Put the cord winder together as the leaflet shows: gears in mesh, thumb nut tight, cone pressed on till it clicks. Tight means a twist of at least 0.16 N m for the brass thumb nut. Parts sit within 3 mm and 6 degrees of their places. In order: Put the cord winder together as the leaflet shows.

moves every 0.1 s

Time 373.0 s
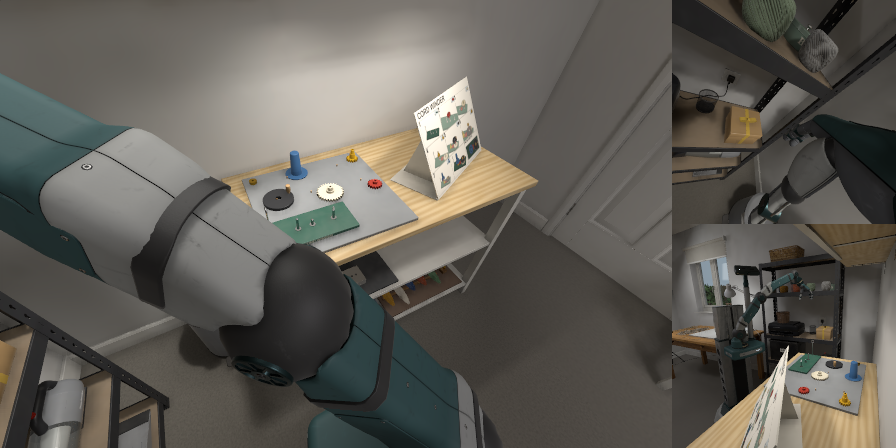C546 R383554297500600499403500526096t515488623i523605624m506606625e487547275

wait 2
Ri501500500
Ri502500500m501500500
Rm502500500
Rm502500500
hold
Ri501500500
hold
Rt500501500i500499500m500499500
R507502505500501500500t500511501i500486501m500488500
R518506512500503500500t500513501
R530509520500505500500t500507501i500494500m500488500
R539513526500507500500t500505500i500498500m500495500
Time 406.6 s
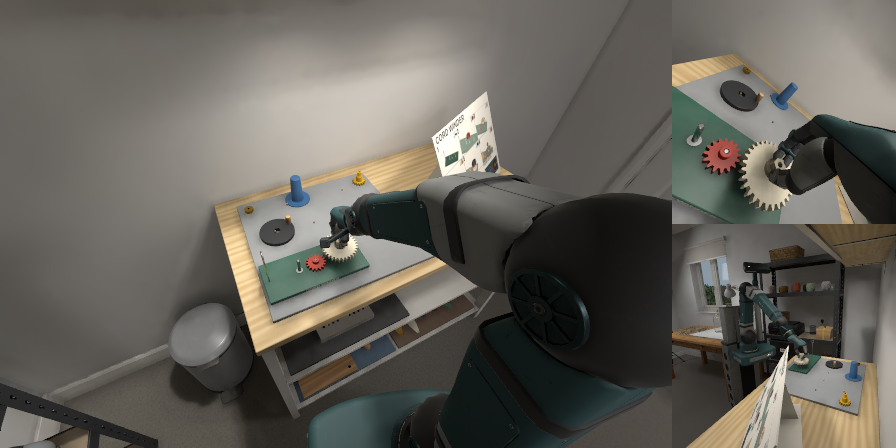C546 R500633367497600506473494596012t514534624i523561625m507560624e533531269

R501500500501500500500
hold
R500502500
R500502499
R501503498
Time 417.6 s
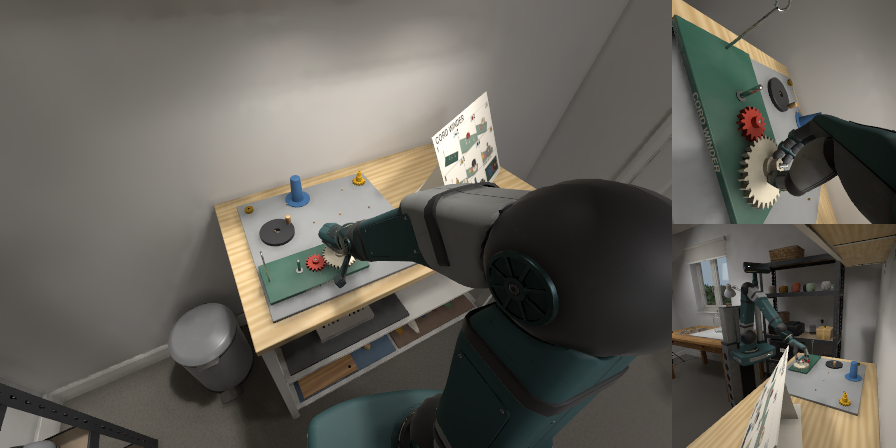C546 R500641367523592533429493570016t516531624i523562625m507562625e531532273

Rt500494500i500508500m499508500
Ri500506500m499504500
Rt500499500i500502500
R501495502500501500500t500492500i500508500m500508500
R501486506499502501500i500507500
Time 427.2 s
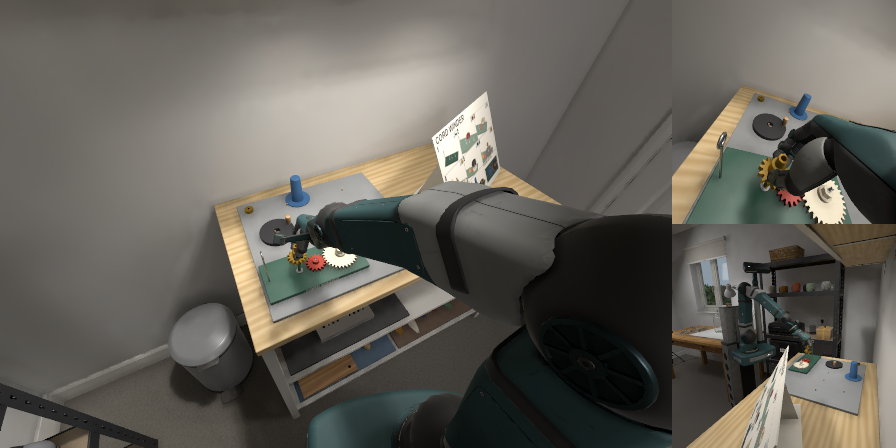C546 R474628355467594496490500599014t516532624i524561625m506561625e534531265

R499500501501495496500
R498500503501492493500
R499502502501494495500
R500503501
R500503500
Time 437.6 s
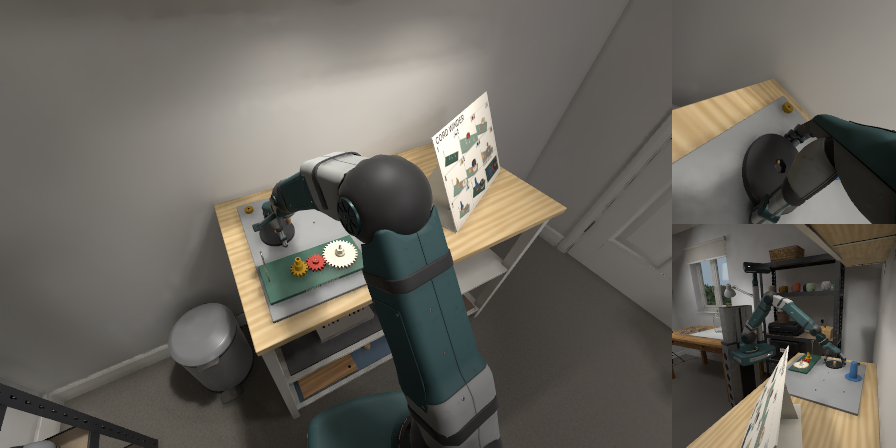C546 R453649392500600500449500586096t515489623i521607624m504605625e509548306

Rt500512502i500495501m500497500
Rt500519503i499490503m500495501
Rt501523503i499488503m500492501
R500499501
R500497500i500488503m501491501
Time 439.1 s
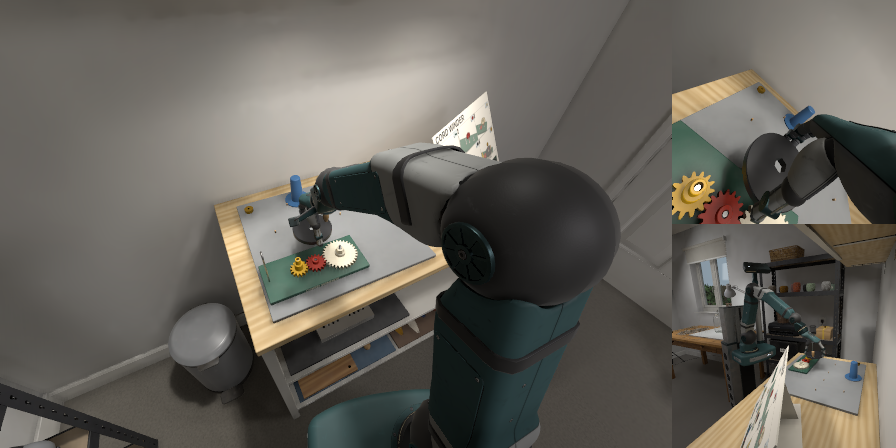C546 R484629375499600501462499593096t515493624i522606624m504605625e528533279

R542498480499507499500
R533500484499506499500
R522502490
R514503495500502499500
R508503499
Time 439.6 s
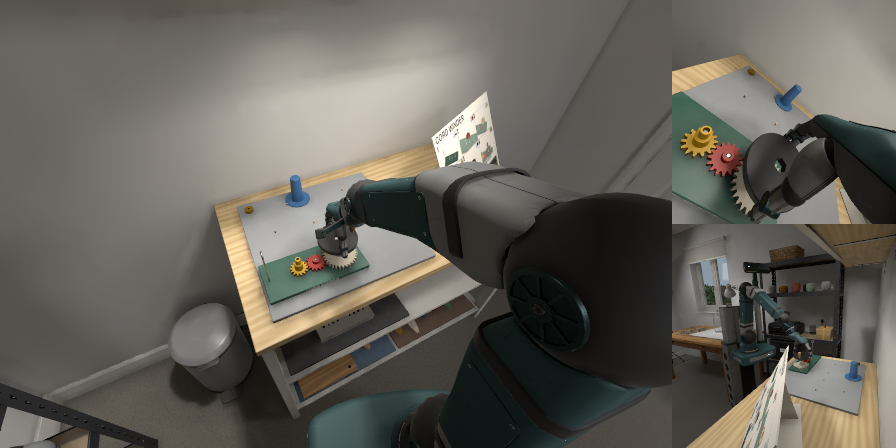C546 R498630367500600500470500595096t515493624i522606624m504605625e533531269

R504502500
hold
hold
hold
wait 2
R501506498503501501500t500519502i498488503
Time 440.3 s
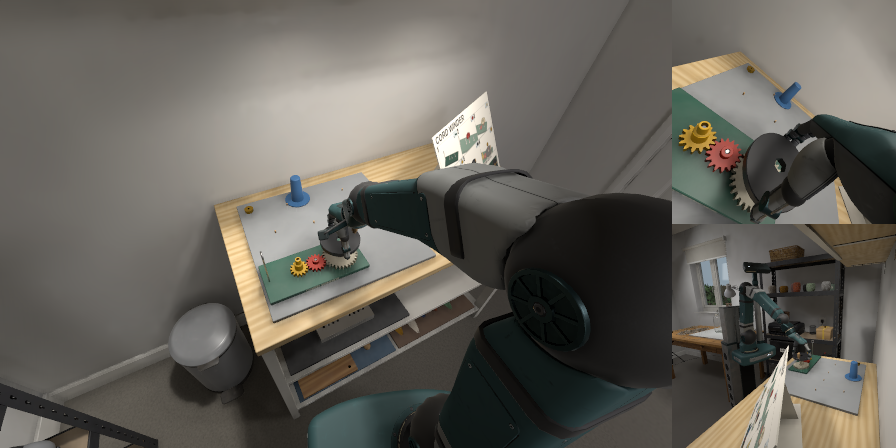C546 R499630367500600500471500596096t515493624i522606624m504605625e533531269

R501511496506501502500
R502513495507500502500
R501512496507500502500
R501510498505500502500
R500508499
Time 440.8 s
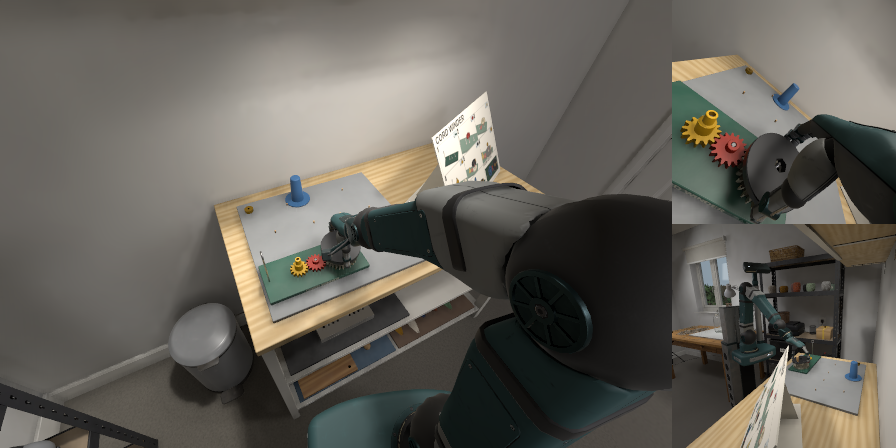C546 R500637366497599511471489595096t515493624i521606624m504605625e533531269

R500504501
R499501503
R499501503
R499501503499500500500
R499500503497500499500
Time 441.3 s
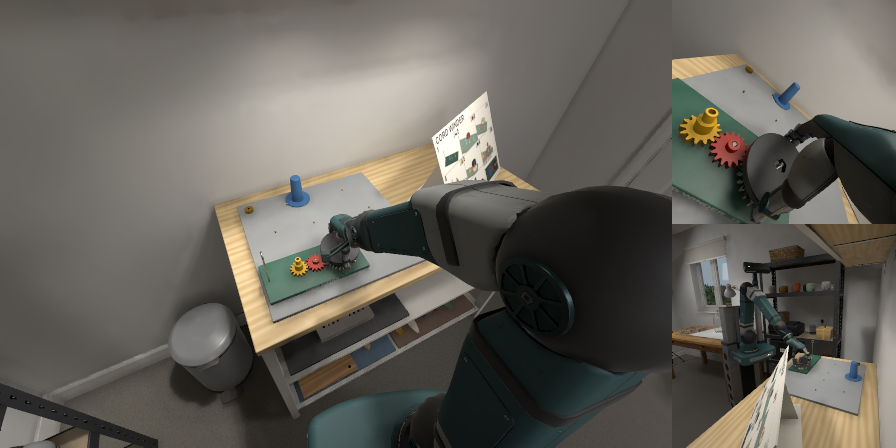C546 R500638367496599511471489595096t515493624i521605624m504605625e533531271

R500499503494500498500
R500499502493500497500
R500500501493500498500
R500501500495500499500
R500502499
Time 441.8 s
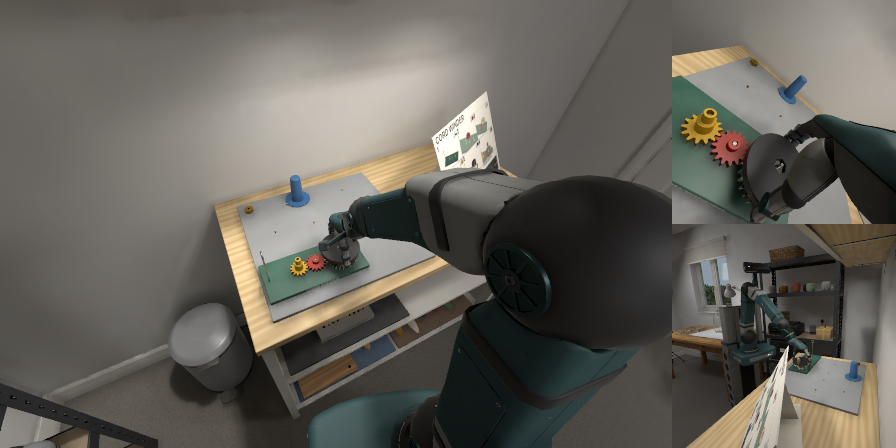C546 R499638367500600500471500596096t515492624i521605624m504604625e532532274

Rt499521503i500489503
hold
hold
R501502500
R501503500
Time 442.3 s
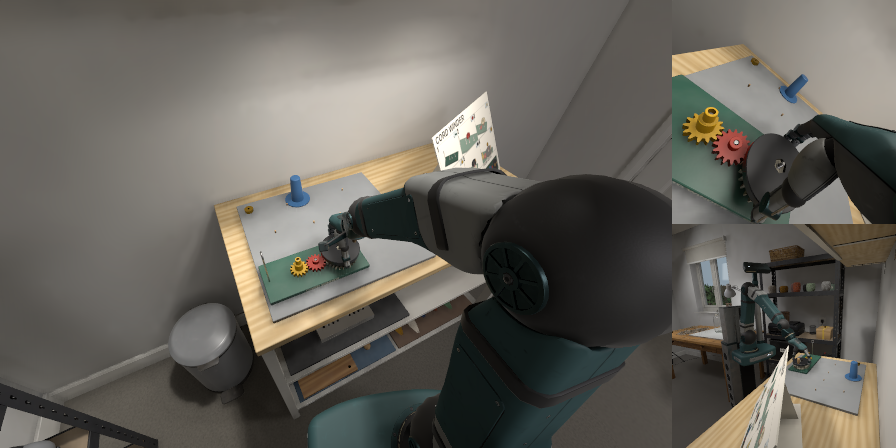C546 R500639367500600499471501596096t514492624i522605624m504605625e532532274

R500504500
R500503500
hold
hold
R500501500t500510502i499494502m500496501
Rt500499500i500499500m500499500
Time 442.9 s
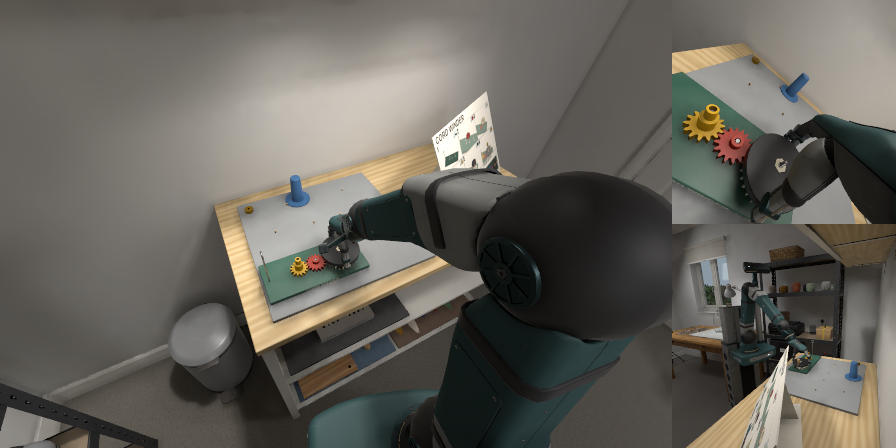C546 R499640367500600499471500596096t514492624i522606624m504605625e531532275

Rt500498500i500502499m500502500
Rt500497499i500504497m500504498
Rt500494498i500507496m500507497
Rt501494497m500504498
Ri500501500
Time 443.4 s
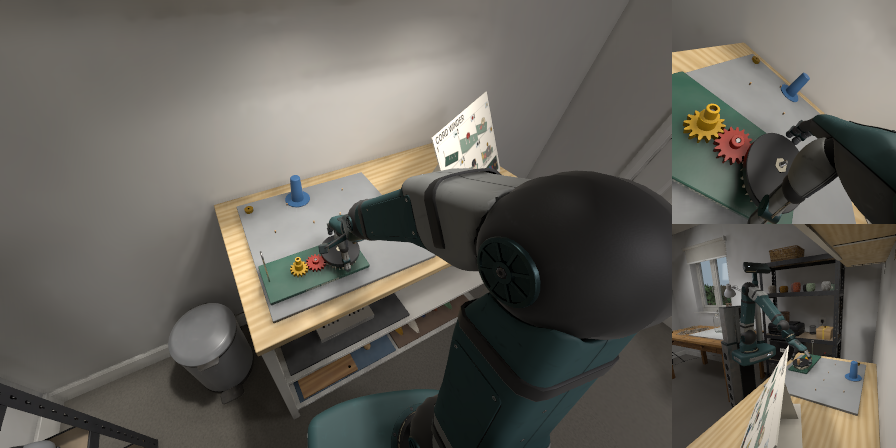C546 R499640367500600499471501596096t514485622i522612620m504611623e531532275

Ri499498502m500499500
R501496500
R501491500t500501500
R504488500500501500500i500499500
R509488499501502500500
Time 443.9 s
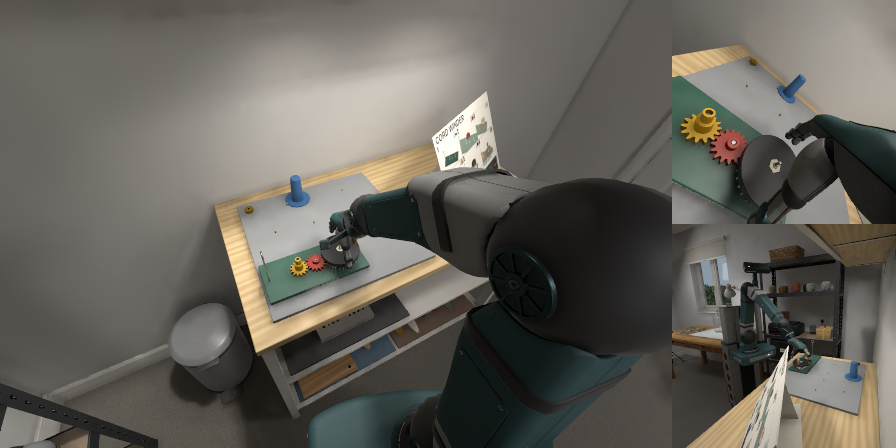C546 R501637367500600500472500596096t515484621i521610622m504611623e532532273

R515490493501503500500
R520492483500504500500
R518495480
R511498486
R505500493
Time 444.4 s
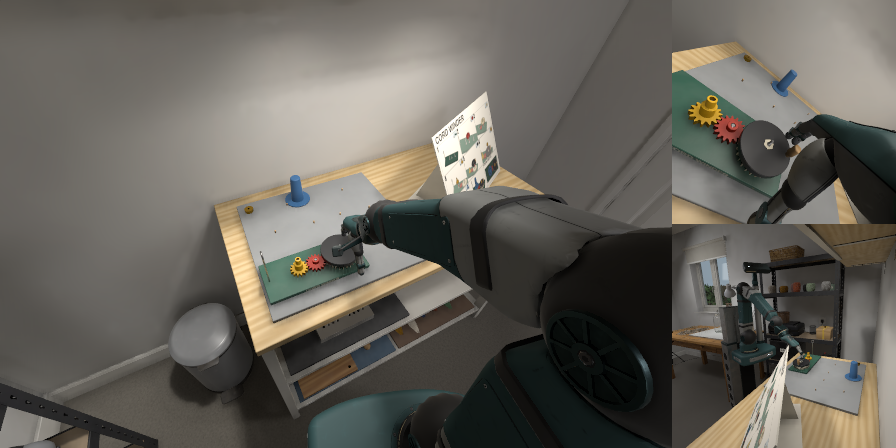C546 R508634359500600500476500597096t515484621i521610622m504611623e535531262

R503500496499501500500
R503500497
R504500497
R503500497
hold
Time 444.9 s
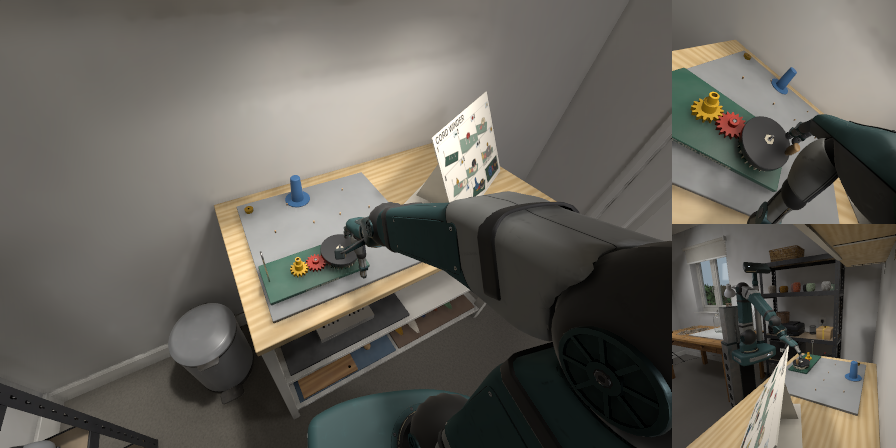C546 R509634358500600500477500597096t515484621i521610622m504611623e536531260

R500493500500500500500
R499480502
R499478501
R500487501
hold
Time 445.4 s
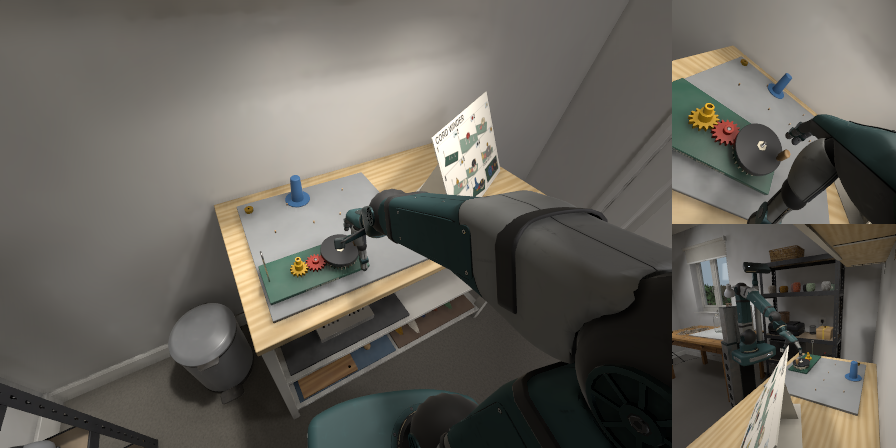C546 R509627358500600500477500597096t515484621i521610622m504611623e537531256

hold
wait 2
Ri501499501m500499501
Rt500502501i502497501m501498501
Rt500503502i502496502m502497502
Rm502497502
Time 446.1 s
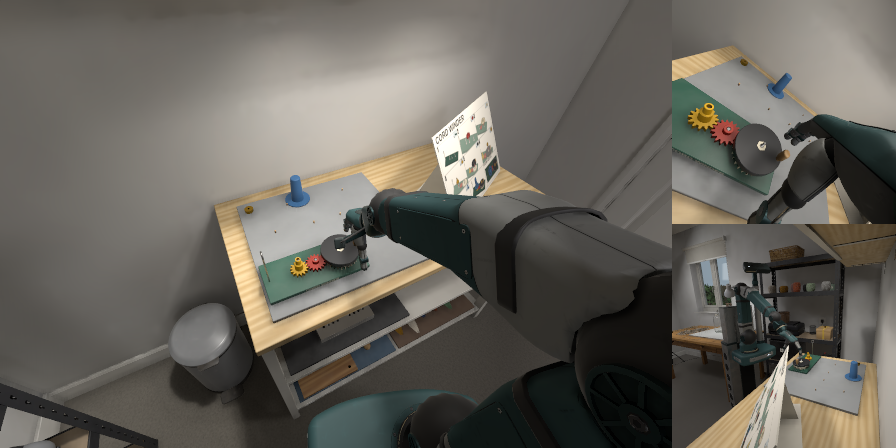C546 R509627358500600500477500597096t515485622i523607623m505609624e537531256

hold
hold
hold
hold
R492496505500498500500t500512502i501485502m500488500
R483492511500496500500
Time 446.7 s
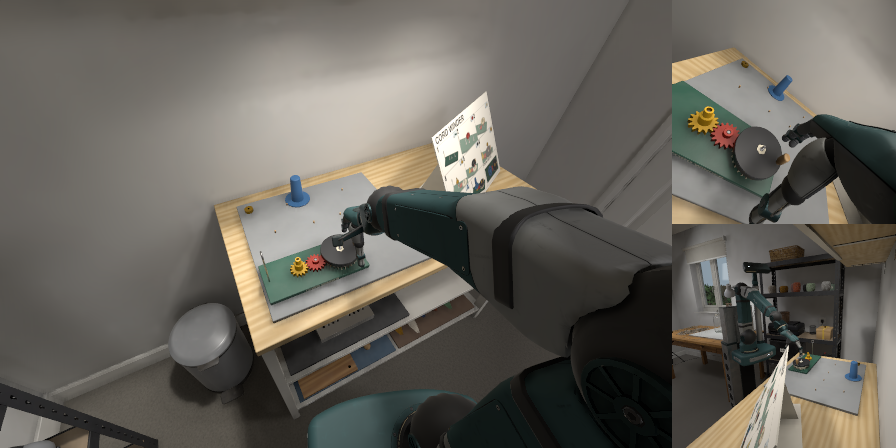C546 R507626360500600500475500597090t515494624i524597626m506600626e536531257

R472493520500494500500t500515501i500487500m500489500
R462496526500493500500t500511500i500491500m500489500
R457500529500492500500t500510500i500490500m500488500
R456501529501493500500t500510500i500490500m500488500
R456502529501493501500t500501500i500501500m500500499
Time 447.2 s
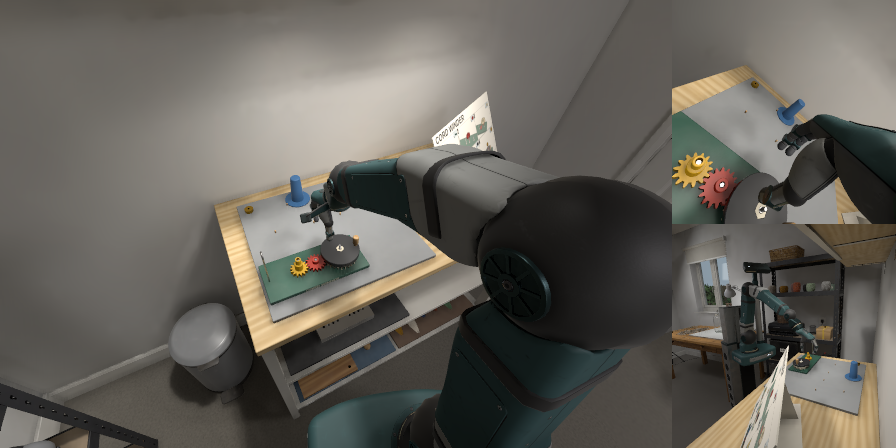C546 R487625374501600500463501593056t515511625i524581626m506583626e531532274

R455503528500494501500t500508499i500498499m500497499
R455503528500494501500t500502500i500498500m500496500
R455503529501494501500t500503500
R456504529501495501500t500504500i500497500m500498500
R456505529501495501500t501512498i499494499m500496499
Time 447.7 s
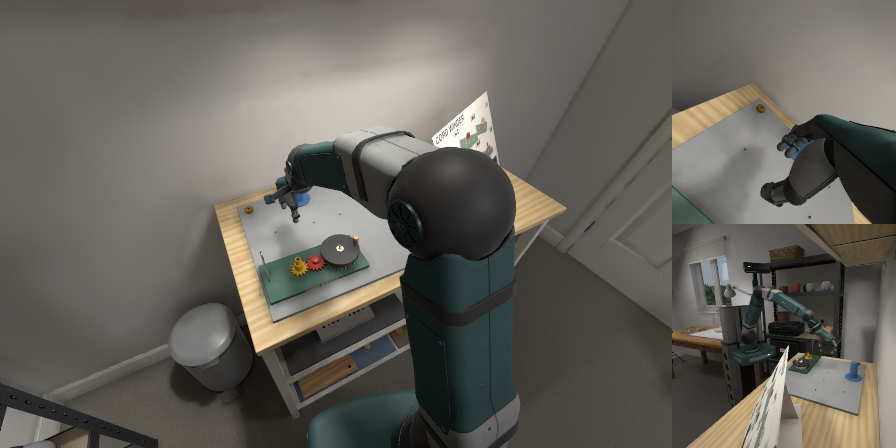C546 R465626390501600499454501589048t515516625i524578626m506579625e520538293

R456506529501496501500t500500499i500500499m501500500
R456506529501496501500t500496500i500502500
R456507528500496501500m500501501
R456508529500496500500
R457510529501497501500
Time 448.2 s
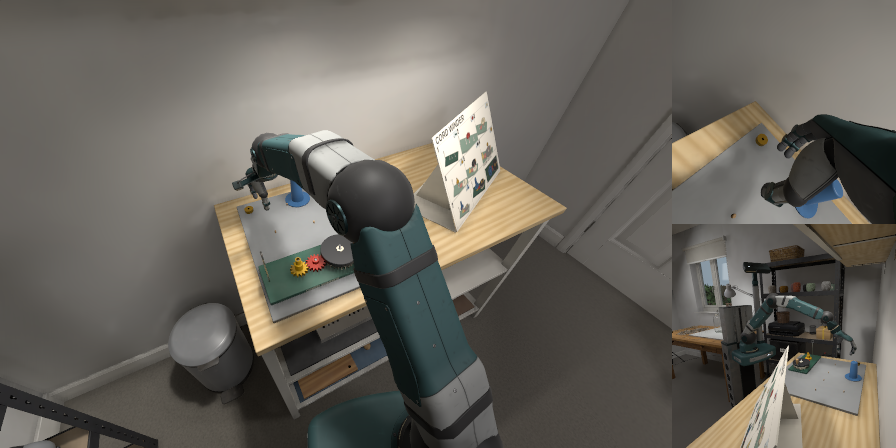C546 R442630406501600499447501585050t515515624i524579625m506579626e506552310

R459511528501497501500
R467512522
R476513516501498501500
R486510509
R493508505
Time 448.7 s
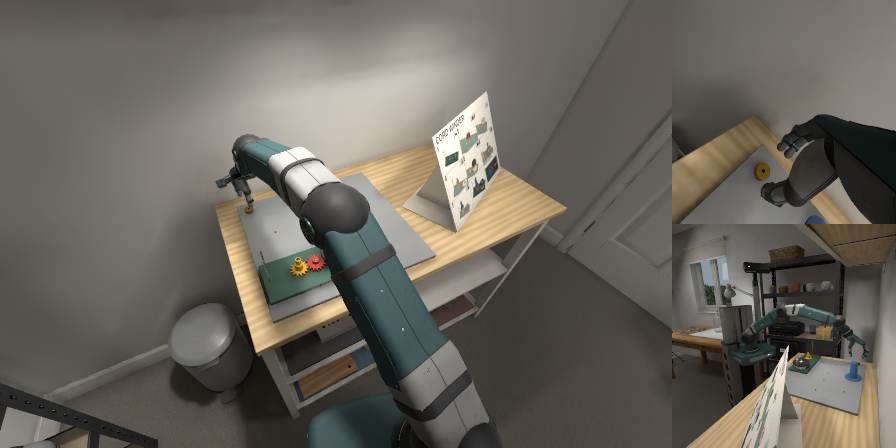C546 R429636415500600500444500583050t515514624i524579625m506579626e496568321

R497505502
R499503501
hold
hold
hold
R500506500t500506500i500495500m500494499
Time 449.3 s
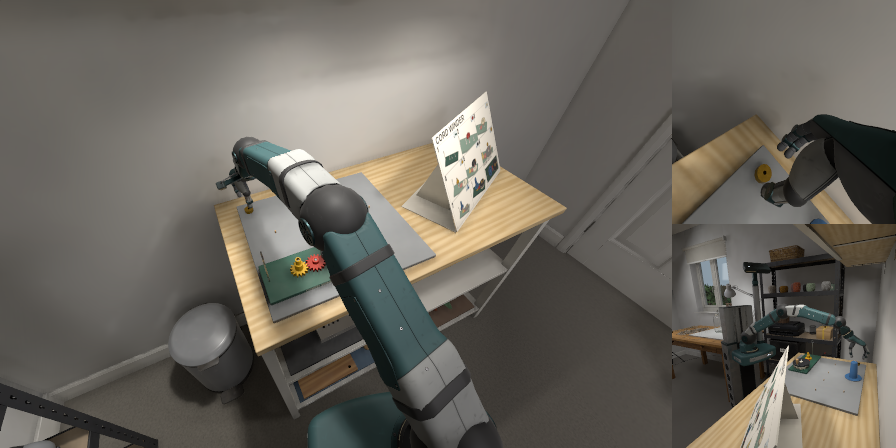C546 R428637416500600500445500583050t515514624i524579625m506579626e496569321

R500512500
R500517500i500495500m500495500
R500519500t500502500i500499500m500499500
R501518500t500507499i500497499m500497499
R501513500t500502500i500498500m500498500
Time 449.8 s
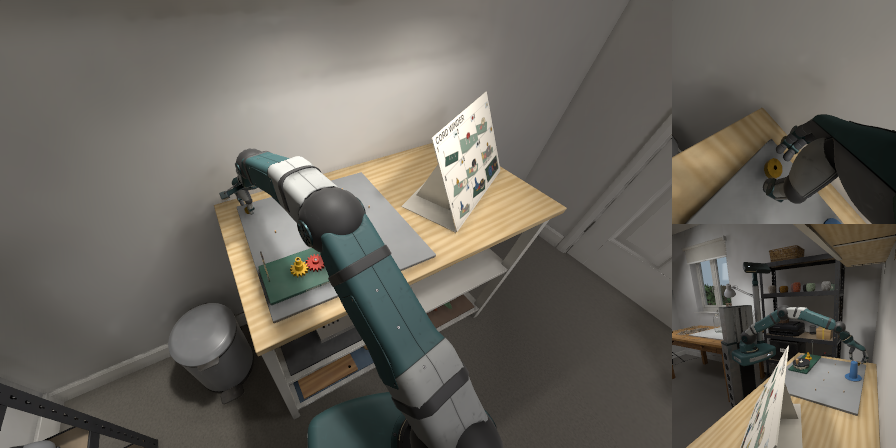C546 R428646416500600500445500583037t515521624i524573625m506572625e495571322

R500508500t500508498i500495499m500495499
R500505500t500498501i500500501m500501501
Rt500497501
R501501500m500503501
hold
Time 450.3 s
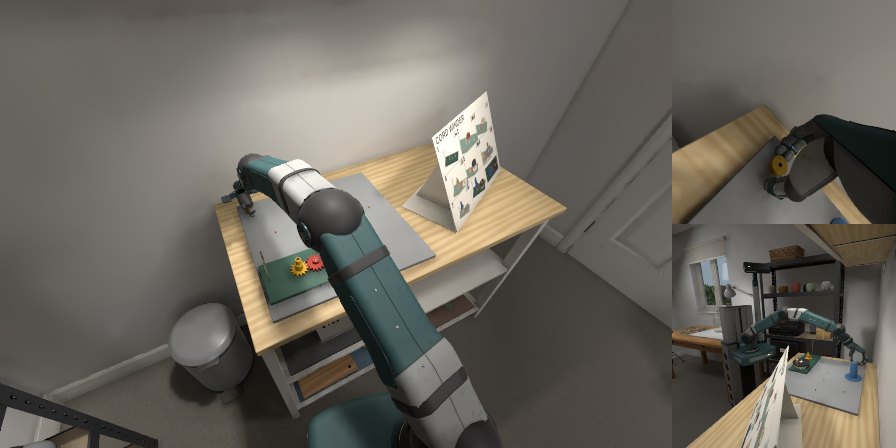C546 R428648416500600500445500583036t515522625i524572626m506572625e495572323

R500500500
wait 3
R500499500t500506500i500494500m500495500
hold
Rt500506500i500493500m500494500
Rt500505500i500493500m500494500
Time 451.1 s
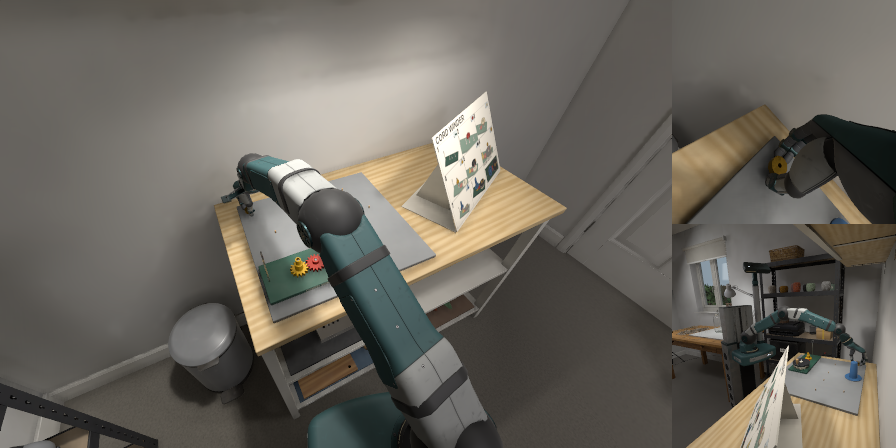C546 R428648416500600500445500583024t515528625i524566626m506567626e495572323

Rt500505500i500493500m500494500
Rt500501499i500498499m500499499
R500500500t500507498i499496498m500497498
Rt501514496i499494498m500495497
Rt501517495i499492498m500493497
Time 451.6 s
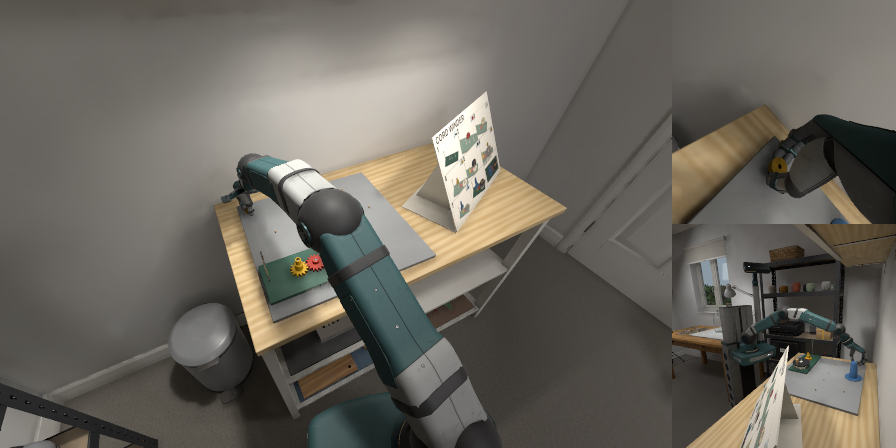C546 R428648416500600500445500583020t515529624i524563626m506565625e495572323

R500498500
R500496500m499492497
R502489499i498492497
R507480496
R518473488500501500500
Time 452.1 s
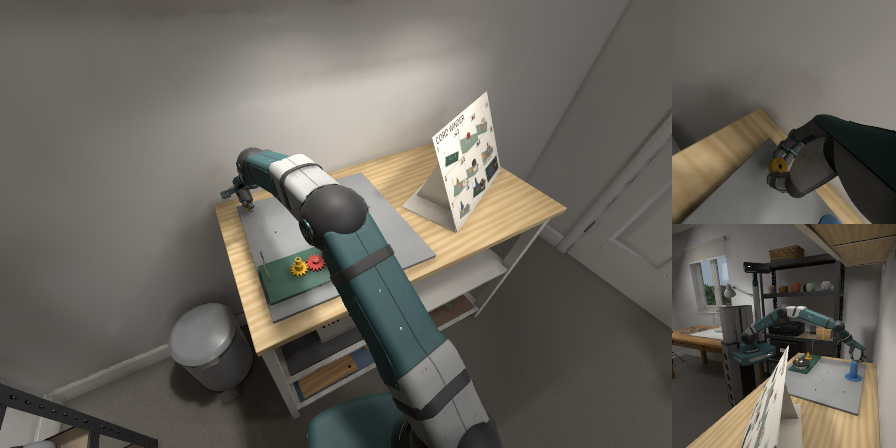C546 R430642414500600500445500583019t515530624i524562625m506564625e496569321

R530470480500502500500
R538474475500503500500
R542480472499504500500
R543487472499504499500
R545490472499504499500
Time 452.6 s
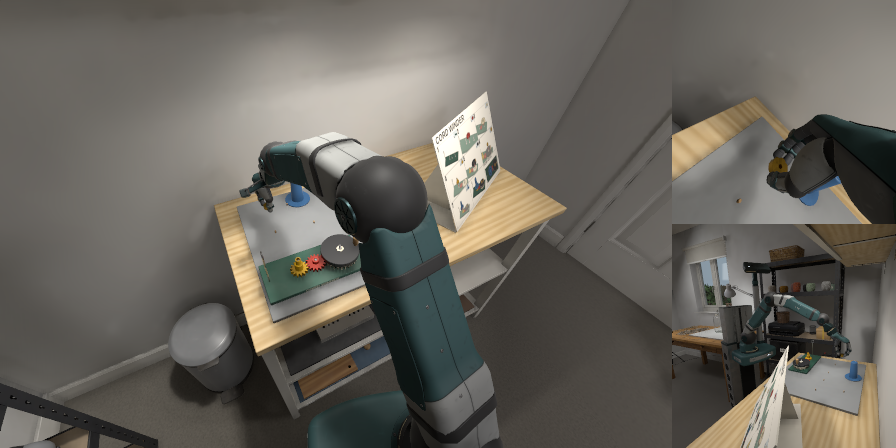C546 R448632402499600501449499586019t515530624i523562625m506564625e509549307

R545493471499504499500
R546494470499504499500
R546496470499505499500
R546496471499505500500
R545497471499506500500
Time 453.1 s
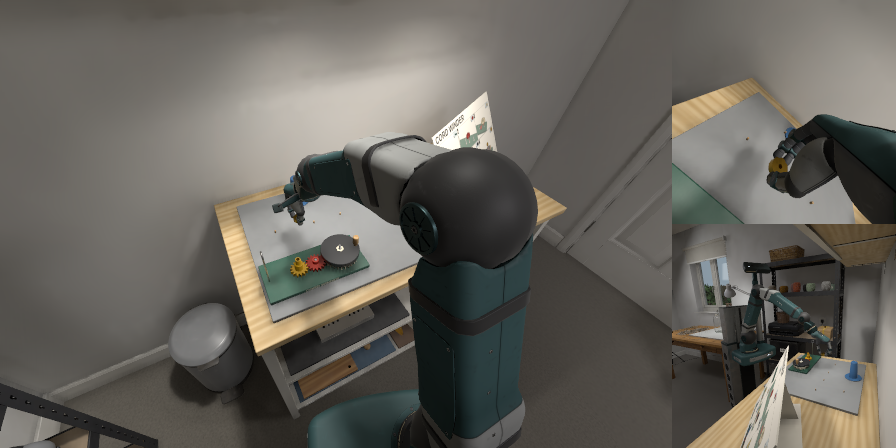C546 R474629384499600501458499591019t515530624i523562625m506564625e522537290

R546498471499506499500
R547498471499506499500
R545499472499507499500
R538501477500506500500
R530502483500505499500
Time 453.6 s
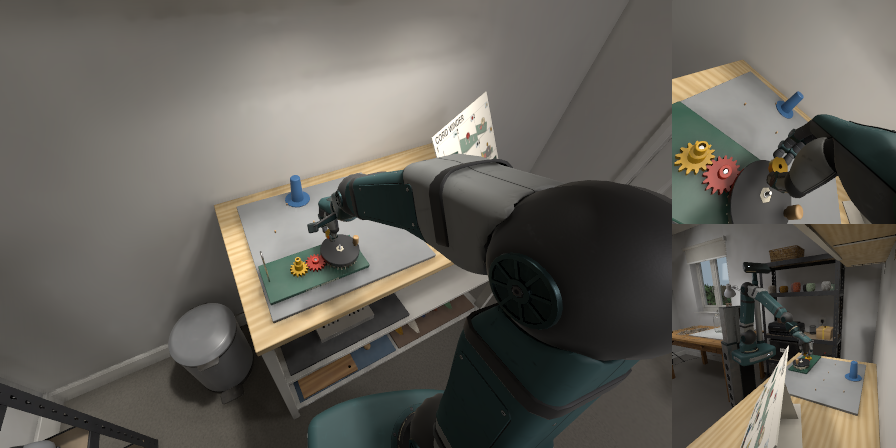C546 R495629370499600501468499595019t515530624i523562625m506564625e532531272

R521502489499503499500
R513502494499502499500
R507503498
hold
R501501500
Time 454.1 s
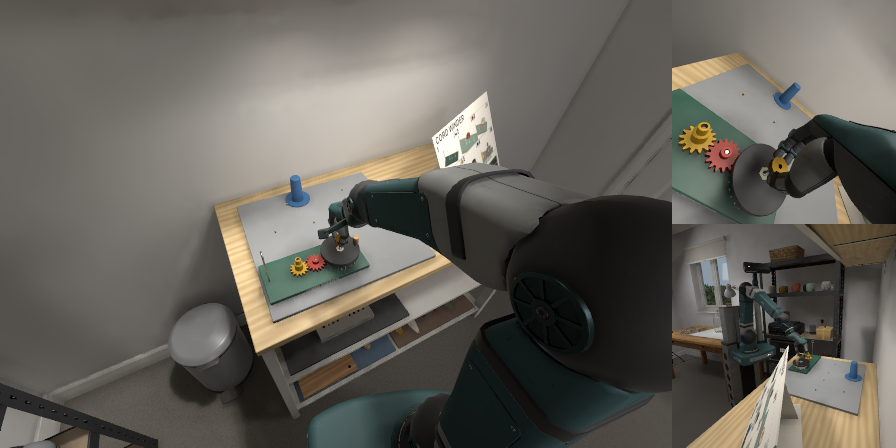C546 R500630367500600500471500596019t515530624i523562625m506564625e533531268

hold
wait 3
R500503501
R499507501501500500500
R499508501
R500506500
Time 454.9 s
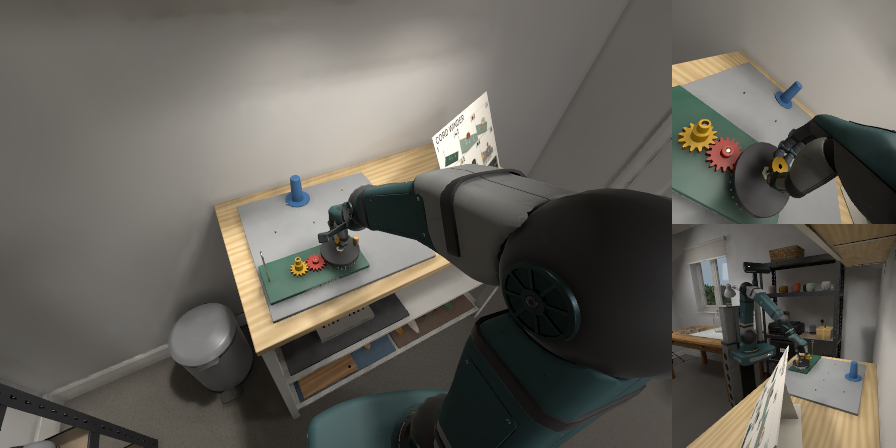C546 R499632367500600501471500596019t515530624i523562625m506564625e533531270

R501504499
R501503499
hold
R501501502
R500501502
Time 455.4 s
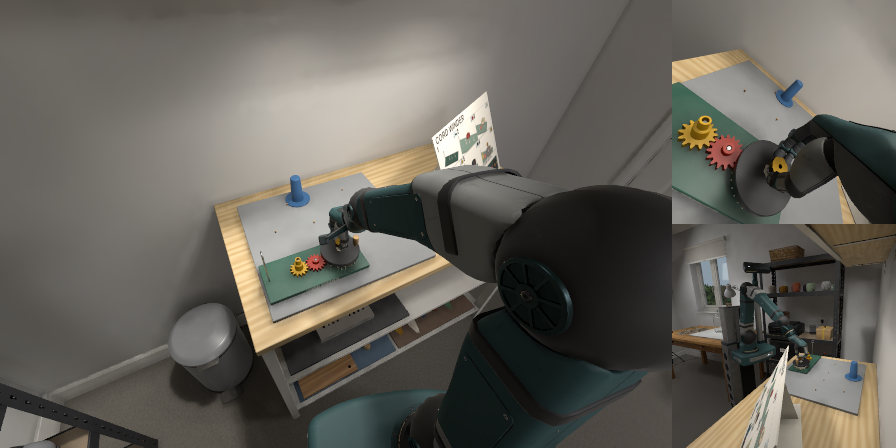C546 R500634368500600501471500596019t515529624i523562625m506564625e533531271

R498501502
R498501500
R499501499
R500502499
R501502500
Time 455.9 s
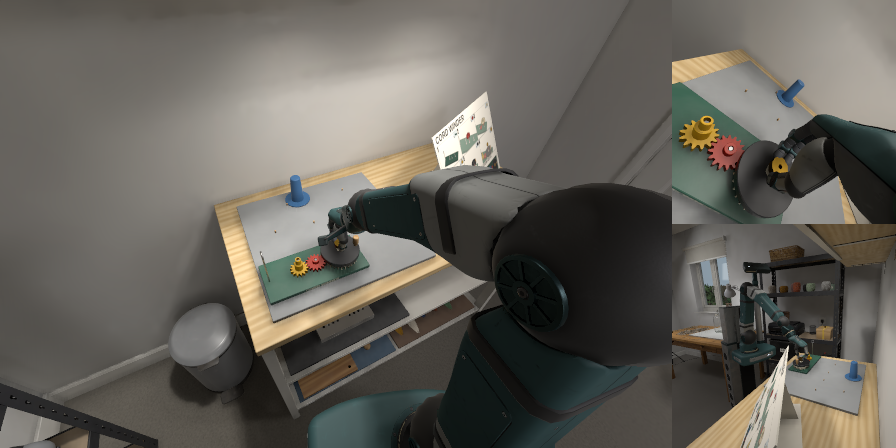C546 R499634367500600501470500596019t515529624i523562625m506564625e532531271

hold
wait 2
R500501500
R500502500
R500502500
R500502500t500512497i499495499m500495499
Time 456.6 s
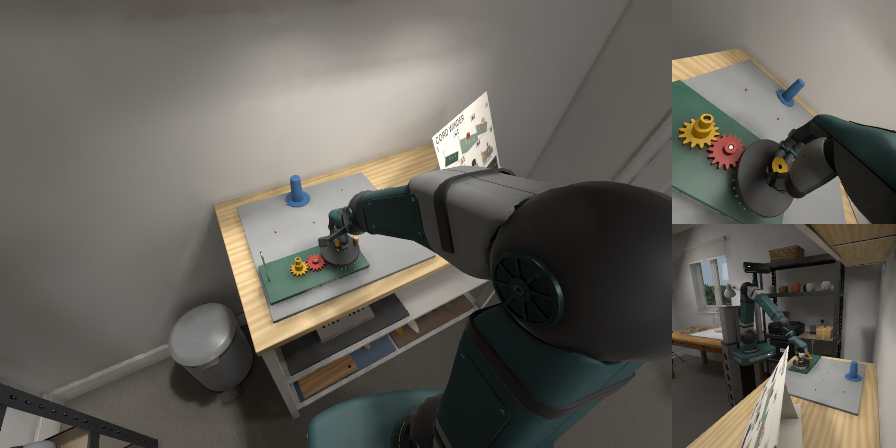C546 R499635367500600501471499596019t515529624i523562625m506564625e532531272

Rt500504499i500498500m500498500
Rt500499500i500501500m500501500
Rt500497500i500503500m500503500
Rt500496500i500505500m500505500
Rm500504500
Ri500503500
